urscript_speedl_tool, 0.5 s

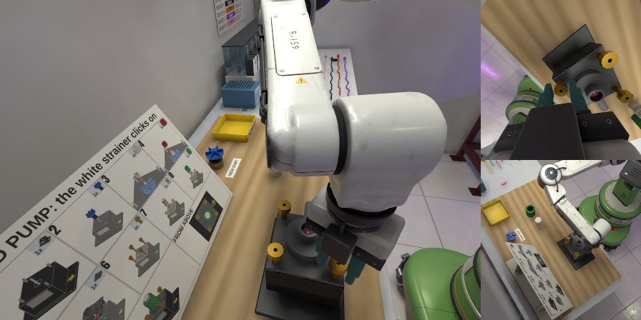R 111 355 178, 0 100 0, -74 0 67, 33. Base. Camera 494, -6 63 77, 100 10 0

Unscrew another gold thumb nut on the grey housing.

speedl(in_tool([-0.001, -0.001, 0.000, 0.00, -0.01, 1.81]), a=5)
rq_move(165)
set_base([0.000, 0.000, 0.000])
